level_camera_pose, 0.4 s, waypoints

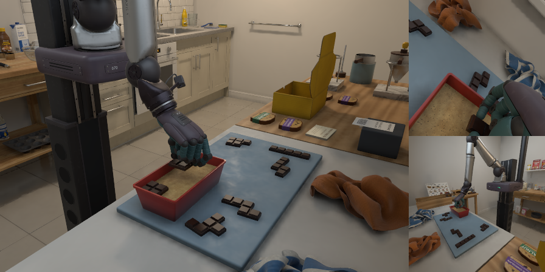R -31 370 669, -2 100 -1, 86 1 -51, 10, tips 18 30 107, 18 63 108, 6 45 62, -10 43 56, -22 42 51. Base. Camera 450, 0 40 92, 100 -1 0
R492593417498600499586501449010t500500500i500500500m500500500r500500500l500500500 B500500500

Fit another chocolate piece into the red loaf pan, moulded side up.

R493595418498600499586501448000t499505498i501493497l501499501
